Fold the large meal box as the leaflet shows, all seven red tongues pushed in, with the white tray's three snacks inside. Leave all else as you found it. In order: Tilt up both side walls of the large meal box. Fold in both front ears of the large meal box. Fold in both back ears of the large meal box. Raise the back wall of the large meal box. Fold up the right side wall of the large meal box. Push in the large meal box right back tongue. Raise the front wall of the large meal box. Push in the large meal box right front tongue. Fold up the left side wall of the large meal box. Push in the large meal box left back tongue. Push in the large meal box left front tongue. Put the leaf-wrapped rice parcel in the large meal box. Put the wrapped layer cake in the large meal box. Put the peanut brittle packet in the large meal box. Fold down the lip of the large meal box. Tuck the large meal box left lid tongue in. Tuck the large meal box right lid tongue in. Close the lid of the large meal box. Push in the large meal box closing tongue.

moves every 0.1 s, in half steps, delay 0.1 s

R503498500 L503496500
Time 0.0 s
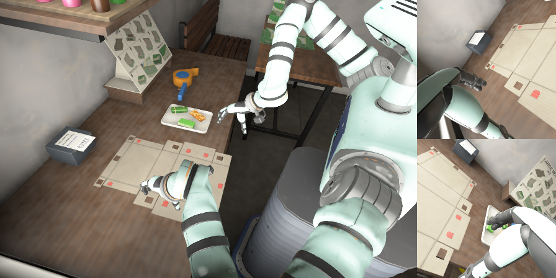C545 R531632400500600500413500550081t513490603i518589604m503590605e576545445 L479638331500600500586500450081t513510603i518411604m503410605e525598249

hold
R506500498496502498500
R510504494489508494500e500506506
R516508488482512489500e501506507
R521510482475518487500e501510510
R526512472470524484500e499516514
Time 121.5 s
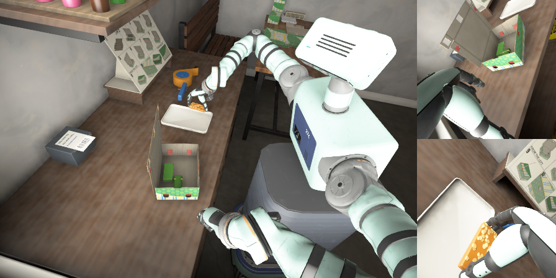C545 R501659461511599503409509540076t513495605i518583606m503584606e563597509 L513637310500600500572500430061t513510603i513411604m505464562e588580251

R502472490495464491500
R502474490495464491500
R501476489495464491500
R501478489493464492500
R501478489492464494500
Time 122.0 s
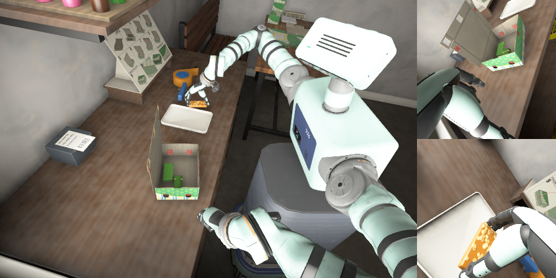C545 R501652458519598503402518506076t513495605i518583606m503584606e567594510 L513637310500600500572500430061t513510603i513411604m505464562e588580251

R501480486492464494500t500516502i500486502
R503482485493464495500
R501482483492464497500
R501484483490464498500
R503486482490464498500
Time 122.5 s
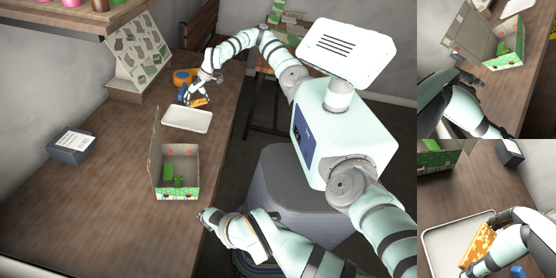C545 R500648454522598503407522471076t512495605i518583606m503584606e567593510 L513637310500600500572500430061t513510603i513411604m505464562e588580251

R501486480492464499500
R501488480493464501500
R501490480491464502500
R502492477490464504500
R503494476491466505500
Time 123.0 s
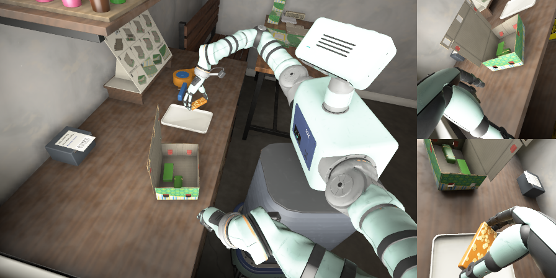C545 R500645448520598503423518439076t512495605i518583606m503584606e565596509 L513637310500600500572500430061t513510603i513411604m505464562e588580251

R503494476494466505500
R502494475494464505500
R503496473492464507500
R503498473492464509500t501515502
R503498476494464511500
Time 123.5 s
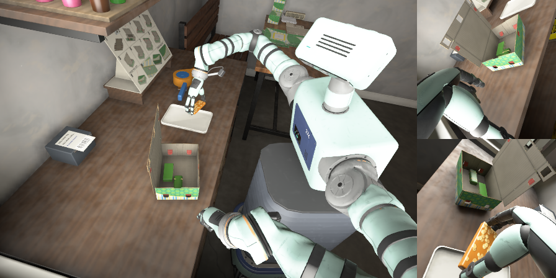C545 R500645441514599502447509416076t512495605i518583606m503584606e560601508 L513637310500600500572500430061t513510603i513411604m505464562e588580251

R503496476495464510500e479514491
R503496473495464510500
R503498473496464511500
R503498473496464511500
R503498473498464513500
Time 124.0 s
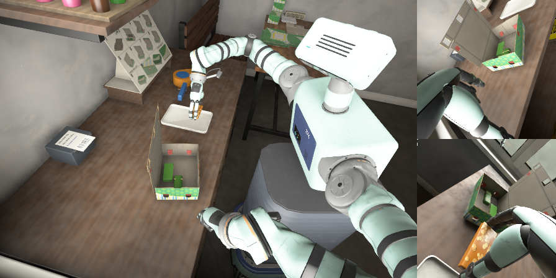C545 R500645434503600501479501402076t513495605i518583606m503584605e554605506 L513637310500600500572500430061t513510603i513411604m505464562e588580251

R502498472499466511500
R501500462501470510500
R501504433500482506500
R497506408
R498508396
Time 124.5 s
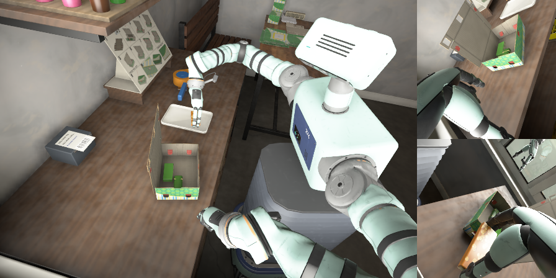C545 R499646420495600500504500400076t513494605i518583606m503584605e543611497 L513637310500600500572500430061t513510603i513411604m505464562e588580251

R498510393
R496510395
R496510395
R498510396t502515502i499486502
R497510408
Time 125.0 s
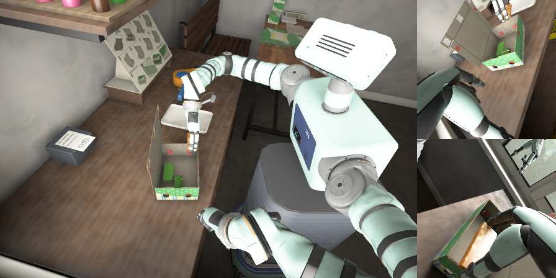C545 R498650391496600500504500400076t513494605i518583606m503584605e526616477 L513637310500600500572500430061t513510603i513411604m505464562e588580251

R498504446
R501500483
hold
hold
hold
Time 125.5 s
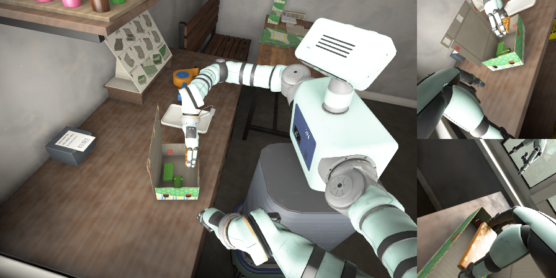C545 R497651381495600500504500400076t514494604i518582606m503583606e523617471 L513637310500600500572500430061t513510603i513411604m505464562e588580251

R501496502
R501506502
R500540503
R498574501
R498584501
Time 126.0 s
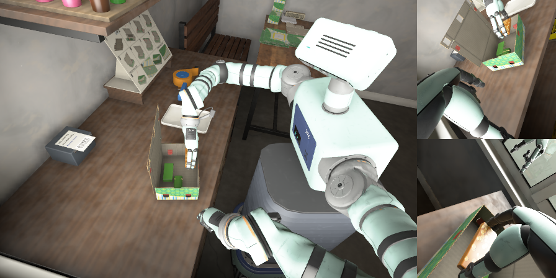C545 R497658381495600500504500400076t514494604i518582606m503583606e524623471 L513637309500600500572500430061t513510603i513411604m505464562e588580251

R500574503
R501548502500500503500t499515502m500498500
R503526500
R503518500
R501514502
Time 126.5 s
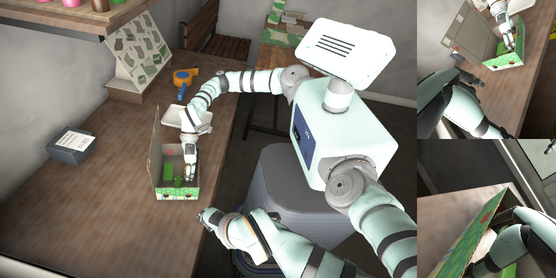C545 R496673381494600500504500400076t513494604i518582606m503584606e527631470 L513637309500600500572500430061t513510603i513411604m505464562e588580251

R501508502
hold
hold
hold
hold
Rt501512502i500489502
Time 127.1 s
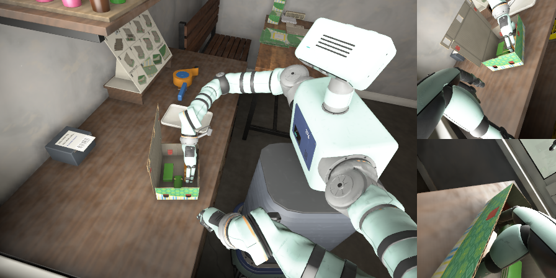C545 R496675381494600500504500400076t512494604i518582606m503584606e527632470 L513637309500600500572500430061t513510603i513411604m505464562e588580251

Rt500505501i500496501m500499500
Rt500499500i500501500m500501500
Rt500499500
Rt500499500i500501500m500502500
Rt500499500i500501500m500503500
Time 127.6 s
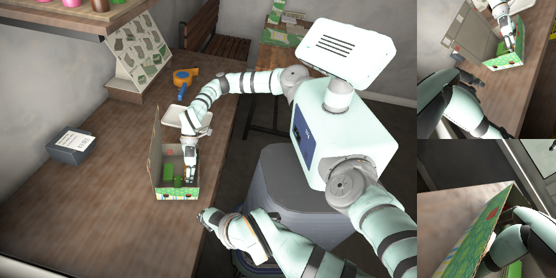C545 R496675381494600500504500400081t512491604i518584606m503585606e527632470 L513637309500600500572500430061t513510603i513411604m505464562e588580251

Rt500496498i500504498m500506499
Ri500505498
Rt500497499i500505498m500504499
hold
Ri500505498
hold
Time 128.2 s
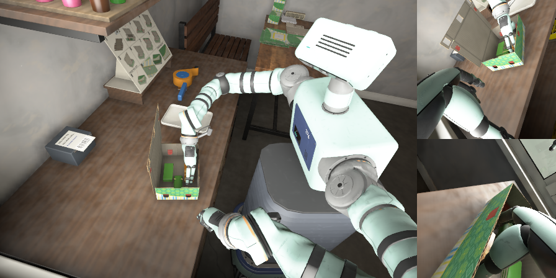C545 R496675381494600500504500400081t512487602i518587605m503591604e527632470 L513637309500600500572500430061t513510603i513411604m505464562e588580251

R503494503
R503474503
R503448500
R504426502
R505412506
R506414519500506497500
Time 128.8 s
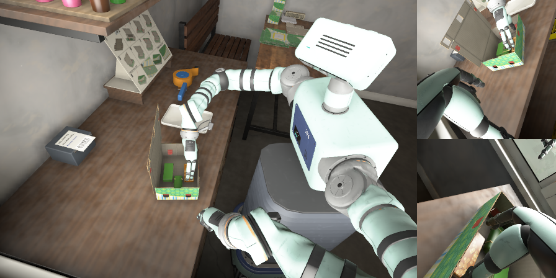C545 R497663381494600500504500400081t512487602i518587605m503591604e525623471 L513637309500600500572500430061t513510603i513411604m505464562e588580251

R507426539500514497500
R505446564499522498500
R504466581499530498500
R505476591500534497500
R503478592499534496500
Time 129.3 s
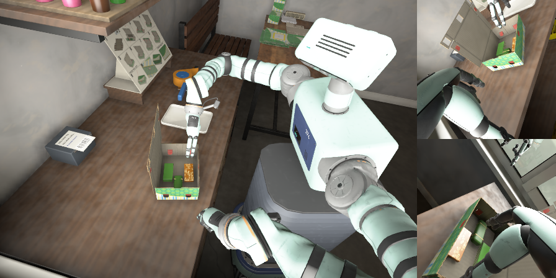C545 R498648396495600500484499401081t512487602i518587605m503591604e533612488 L513637310500600500572500430061t513510603i513411604m505464562e588580251

R503480592499534496500
R503480592499534496500
R503478592500534497500
R503478592500534497500
R503480592500534497500
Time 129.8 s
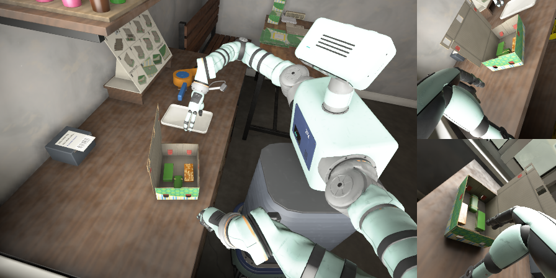C545 R498642422498600500453499412081t512487602i518587605m503591604e553602504 L513637310500600500572500430061t513510603i513411604m505464562e588580251

R503480590500532497500
R503486556500520497500
R503494519502508499500
hold
hold
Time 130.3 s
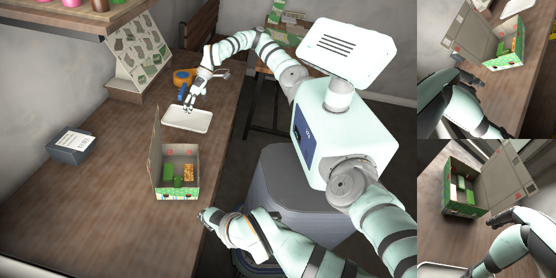C545 R499639437500600500436500423081t512487602i518587605m503591604e563596509 L513637310500600500572500430061t513510603i513411604m505464562e588580251

hold
hold
hold
hold
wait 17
B497500501
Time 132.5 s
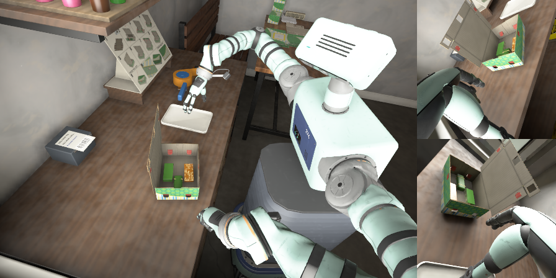C545 R499639437500600500437500423081t512487602i518587605m503591604e563596509 L513637310500600500572500430061t513510603i513411604m505464562e588580251

B487500501
B473501501
B466501501
L517490498500500503500 B470501501
B483500501
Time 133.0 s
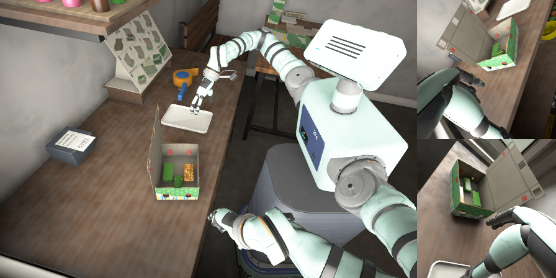C545 R511639436499600500437500423081t512487602i518587605m503591604e576596509 L526636309500600500572500431061t513510603i513411604m505464562e602579251

hold
L479508500
R489502502
hold
hold
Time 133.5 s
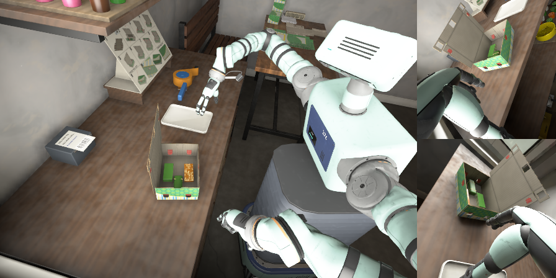C545 R511640436500600500437500422081t512487602i518587605m503591604e576596509 L526638309501600500572500431061t513510603i513411604m505464562e603580251

hold
hold
hold
hold
hold
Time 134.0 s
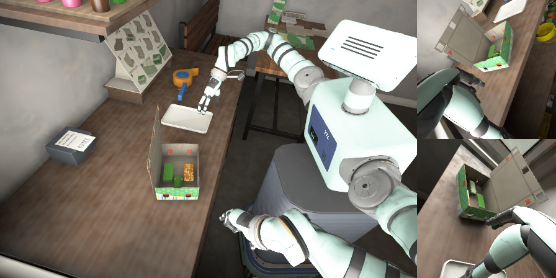C545 R512640436500600500437500422081t512487602i518587605m503591604e576596509 L527637309500600500572500431061t513510603i513411604m505464562e603580251

Rm500498500
Rt500501500i498503499m500484498
Ri496502499m501460487
Rt501502500i496501499m502452468
Rt500501501m502465465
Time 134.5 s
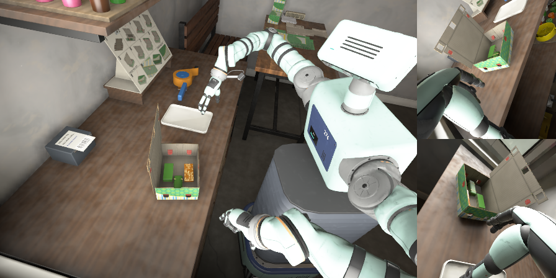C545 R513639436500600500437500422074t512489603i515589604m504562598e576596509 L528637309500600500572500431061t513510603i513411604m505464562e603580251

Rm501485473
hold
Rm500498494
Rm500499497
R500496497t500506501i499495501 Lt500495502i500505502
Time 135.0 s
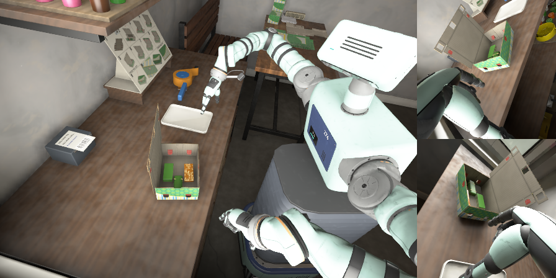C545 R513639436500600500437500422061t513489603i513589604m505537564e577596509 L528637309500600500572500431061t513510603i513411604m505464562e603580251

R485480476494510502500t500510500i499488497 L492492507503504513500t500490499i500512497
R466460448488522505500t500513495i499483489 L479486515507508526500t500486494i500516490
R454450431487528506500t500513488i500486487 L472482519507510533500t500487488i500513487
R450448427487530509500t500511488i501490491 L470482520509510535500t500490488i500508490
R453446427485530510500t501510491i501497496 L470482520507510536500t500496493i500503496
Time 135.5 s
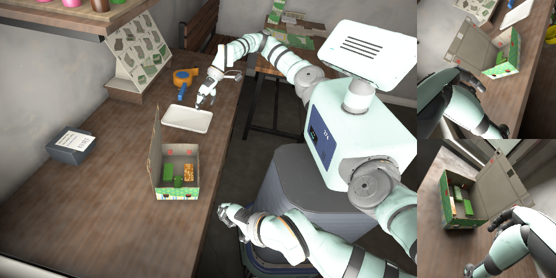C545 R504631424496600493425492434034t513506597i513569593m505536562e563599502 L522634313481598505566517427035t513494596i513429594m505464562e603580251

R454446429484530509500t500503496i500497499 L471482522506510537500t500496497i499500500
R454446429484528509500t500502499i500498500 L471482522504510536500t500494500i501506499m500500499
R453446427485528510500t500502499i500499500 L470482523504510536500t500498499i500501499m500500501
R453448427484530509500t500506499i500496499m500500499 L467482523502510536500t500496500i501504499m500500499
R451450428484530509500t500502500i500499500m501500500 L467482523499512535500t500501499i500498500m500500501
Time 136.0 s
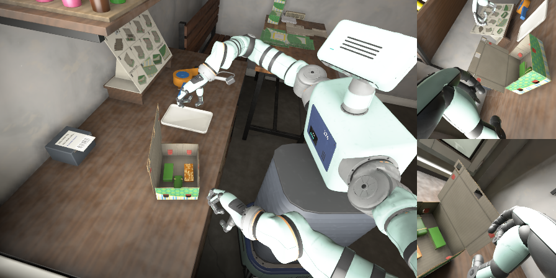C545 R490617404486597482411479459025t513513591i513565591m505536562e546597486 L512630319451586513549540422026t513488592i513434591m505464562e598588249

R446464431485530510500t500503500i500496499m500500499 L467482523497512537500
R437482436485532510500t500499500i500501500m500500501 L467482523497510537500t500502499
R429504442484532509500 L467482523493512535500
R426520451484530509500 L467484523492512533500
R450518472489520509500 L480488520496508522500
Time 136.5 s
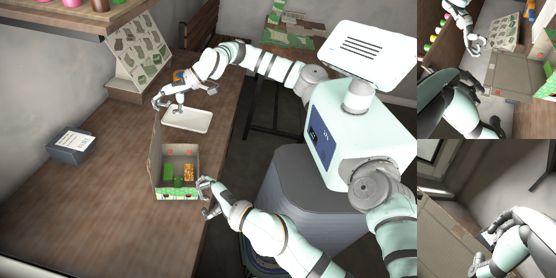C545 R472613386473593474405470489023t513515590i514564591m505536563e534598465 L501625326427566517525549416028t513489591i513433591m505464563e590604248

R482508492 L495494510
L504494505
hold
hold
hold
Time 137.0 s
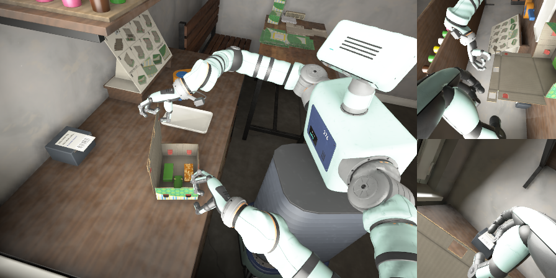C545 R467615384468591473406466496023t513515590i514564591m505536563e533600463 L499624327423561518519550415028t513489590i513433591m505464563e589606248

L501498502
R503498503 L500498503
hold
hold
hold
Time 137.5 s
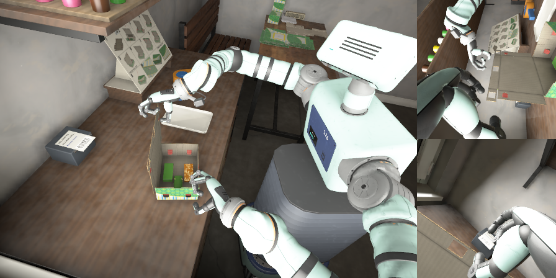C545 R467615384468591473406466496023t513515590i514564591m505536563e533600463 L499624327423562518520550415028t513489590i513433591m505464563e588606248

R500516503t501504500i500496500 L489490512495508515500
R498534504 L476484524489514528500
R498536504t501504500i501496500 L468484527486516530500
R501528502i500496500 L465486527486518530500
R504512502t500502500i500496500 L467486529485518529500
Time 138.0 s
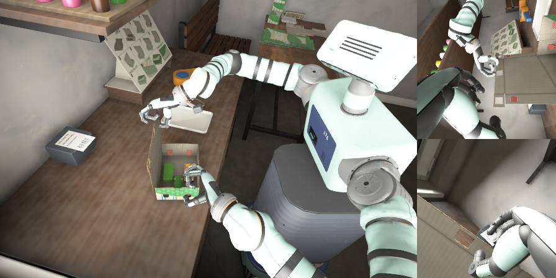C545 R466623384469591473406466496016t514519590i514559591m505536563e533604464 L491621333414546524498544410028t513489590i513433591m505464563e581604251

Rt500502500i500496501 L469488529484518527500
Rt500503500i500496500 L471492528483520526500
R501500502499500498500t501503500i501495500 L469496529484522524500
Rt501503500i501495500 L469498532483522523500
Rt501503500i501495500 L469500532483522523500
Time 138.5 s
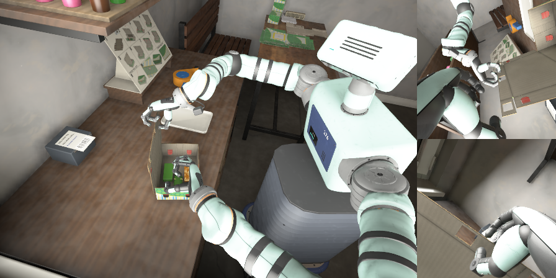C545 R466623384469591473406467496009t515523590i515553591m505536562e533605464 L482619341411528536471526408028t513489590i513433591m505464563e568594258

R503498503t500503500i500495500 L469500529483524523500
Rt500503500i500495500 L471498528484522519500
Rt500503500i500495500 L484496519491512511500
Rt500503500i501495500 L497496508497504505500
Rt500503500i501495500
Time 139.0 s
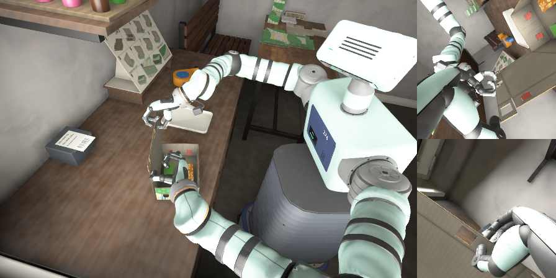C545 R466623384469591473406467496002t515527591i516546592m505536562e533605464 L476619347414519547454511412028t513489590i513433591m505464563e560592264

Rt500504500
Rt500504500
Rt500505500i500500499
Rt500503498i500496497
R501500502500500503500t501511494i502488492m500500498
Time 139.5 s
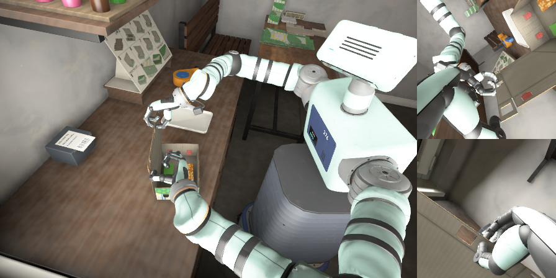C545 R466623384469591473406467496000t515531591i516543592m505537562e533605464 L476619346414519547455511412028t513489590i513433591m505464563e560592264

R501504502499500508500t502517488i504482486m500500497
R501508502499500517500t503520486i505482485
R501508502498500525500t503521485i504482484m500500497
R500510503498500531500
R498510501499500533500m500500497e505532509
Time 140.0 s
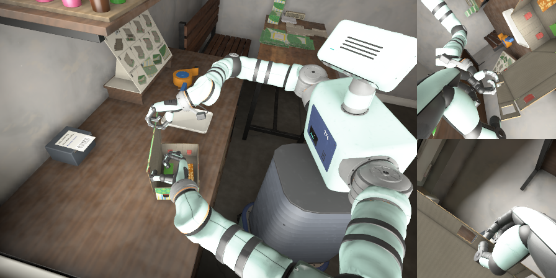C545 R466624384453584472413450497000t515532590i516542591m505537558e534610466 L476619346414519547455511412028t513489590i513433591m505464563e560592264

R500510500499500533500 L501498502
R501510502497500534500i504482485m500500497
R501510502497500534500
R501510502497500534500
R501510502497500534500m500501498
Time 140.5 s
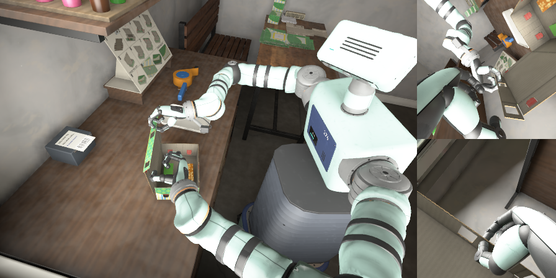C545 R465624384429565472433426498000t515532590i516542591m505537555e536620468 L476619346414519547455511412028t513489590i513433591m505464563e560592264

R500510500497500534500e507534499
R501510502499498535500
R504510502499498535500
R504510502497500537500
R504510502497500539500
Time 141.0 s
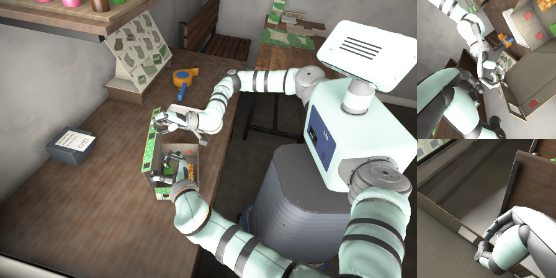C545 R465625384412538471461408498000t515532591i516542591m505538553e539629468 L476619346414519547455511412028t513489590i513433591m505464563e560592264

R506510500497500537500e508530488
R504506502498500523500
hold
hold
hold
